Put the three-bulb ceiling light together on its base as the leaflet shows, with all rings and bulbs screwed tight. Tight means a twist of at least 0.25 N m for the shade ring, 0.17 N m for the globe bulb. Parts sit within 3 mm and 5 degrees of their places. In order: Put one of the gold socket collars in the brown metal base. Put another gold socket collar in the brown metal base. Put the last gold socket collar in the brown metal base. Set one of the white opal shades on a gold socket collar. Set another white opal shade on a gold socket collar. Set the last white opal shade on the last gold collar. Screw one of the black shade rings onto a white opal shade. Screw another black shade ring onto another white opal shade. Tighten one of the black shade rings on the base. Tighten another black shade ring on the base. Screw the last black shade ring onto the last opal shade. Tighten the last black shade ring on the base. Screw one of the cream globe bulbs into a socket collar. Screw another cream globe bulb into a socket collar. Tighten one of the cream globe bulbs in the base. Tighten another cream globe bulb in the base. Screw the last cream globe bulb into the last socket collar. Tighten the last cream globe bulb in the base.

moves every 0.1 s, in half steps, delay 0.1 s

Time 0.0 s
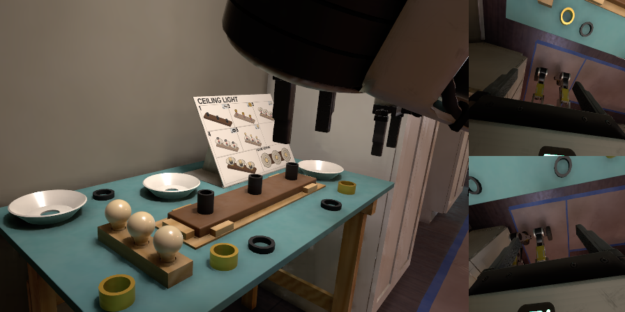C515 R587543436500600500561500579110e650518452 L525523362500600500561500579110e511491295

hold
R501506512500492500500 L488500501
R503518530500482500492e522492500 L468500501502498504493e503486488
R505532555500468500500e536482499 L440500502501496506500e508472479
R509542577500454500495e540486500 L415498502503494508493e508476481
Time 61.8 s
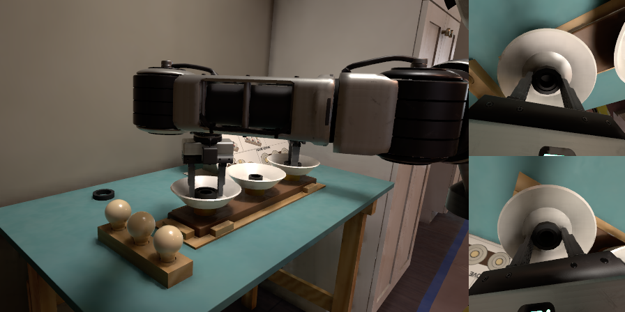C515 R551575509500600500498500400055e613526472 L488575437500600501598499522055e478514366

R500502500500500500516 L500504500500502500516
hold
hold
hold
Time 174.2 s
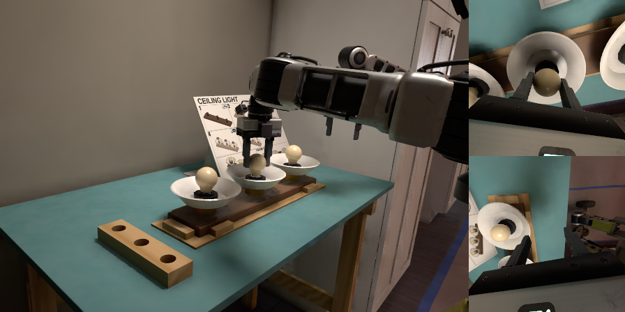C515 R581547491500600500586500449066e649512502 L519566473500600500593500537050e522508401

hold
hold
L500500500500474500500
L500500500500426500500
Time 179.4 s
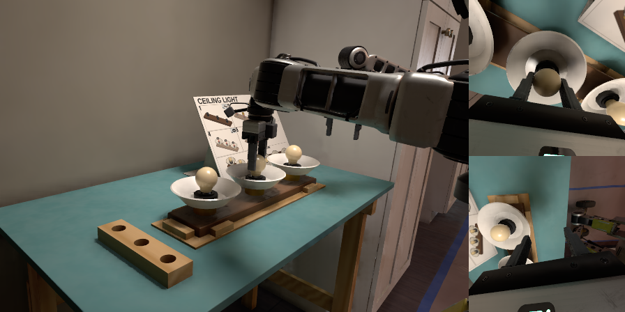C515 R581547491500600500586500449066e649512502 L519567473500600500549500587050e521508401

hold
hold
L500500500500502500516
hold
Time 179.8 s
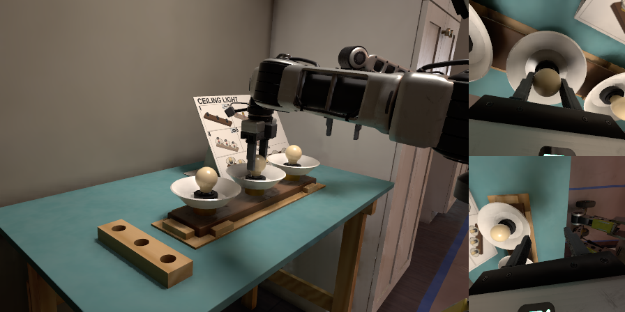C515 R581547491500600500586500449066e649512502 L519567473500600500554500584050e521508401

hold
hold
L500496500
L500478500
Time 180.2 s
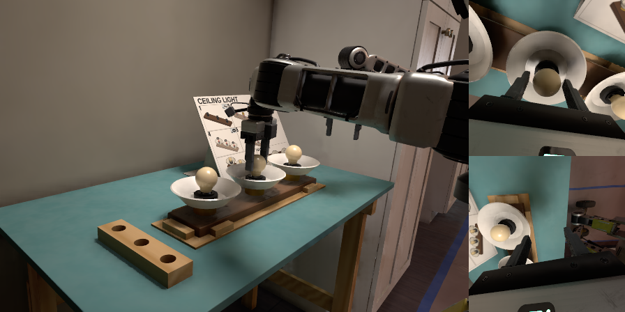C515 R581547491500600500586500449066e649512502 L519567473500600500555500584066e521508401

L500454498
L497430488
L492418473e480448474
L483430444
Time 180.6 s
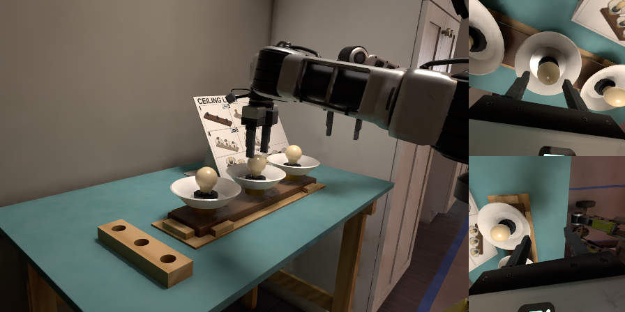C515 R581547491500600500586500449066e649512502 L519556471500600501555499584066e520503400

L476452415498500500500
L471472399
L472488395
L472496393
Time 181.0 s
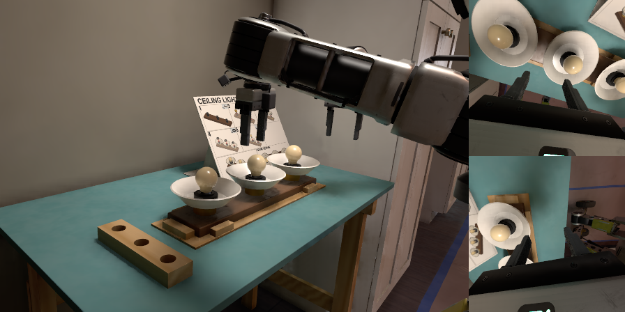C515 R581547491500600500586500449066e649512502 L514546453500600501555500584066e509495384

L470500393
L470500393
L472502393
L472502393e484502394
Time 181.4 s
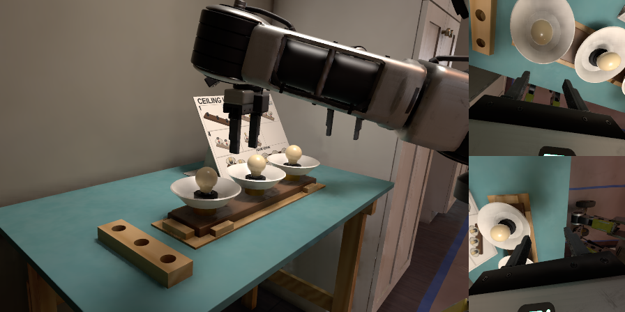C515 R581547491500600500586500449066e649512502 L508546430500600501555500584066e499495361

L470502393
L470500395
L471500399
L478502418
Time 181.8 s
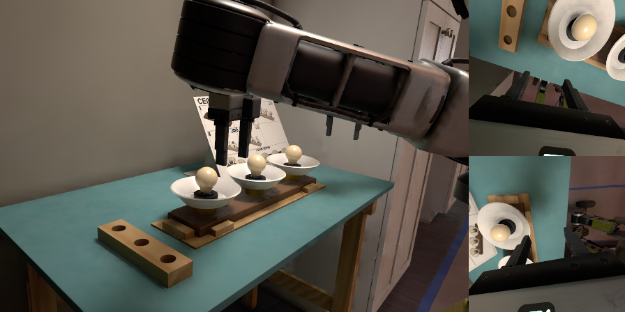C515 R581547491500600500586500449066e649512502 L502546407500600501555500584066e497497338

L483502440
L491500469
hold
L500500500
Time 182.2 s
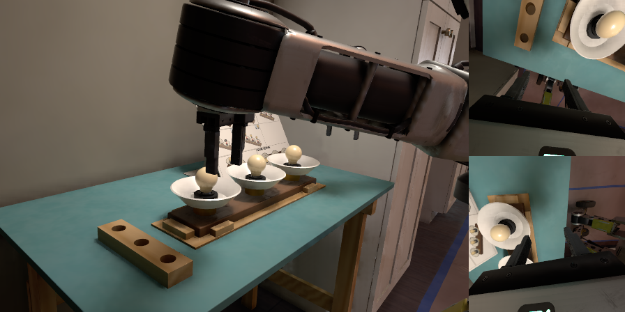C515 R581547491500600500586500449066e649512502 L499546396500600500555500584066e499499325

hold
hold
hold
hold
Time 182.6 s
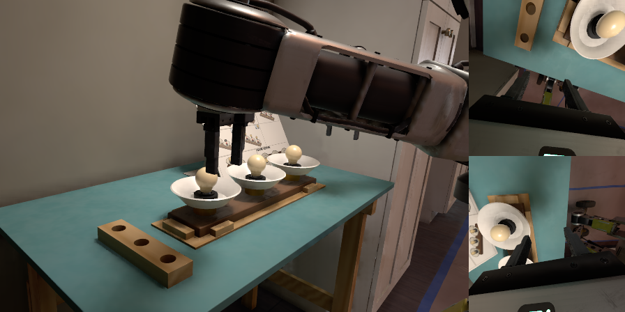C515 R581547491500600500586500449066e649512502 L499546396500600500555500584066e499499325

hold
hold
hold
hold
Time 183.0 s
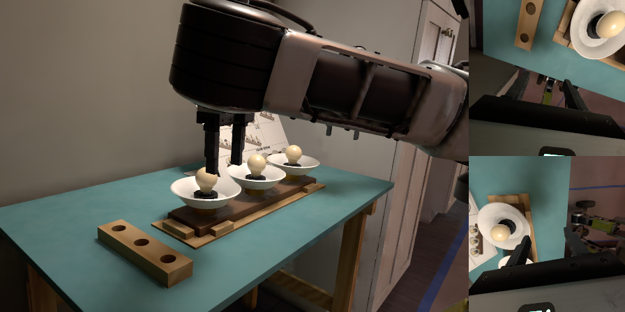C515 R581547491500600500586500449066e649512502 L499546396500600500555500584066e499499325

done
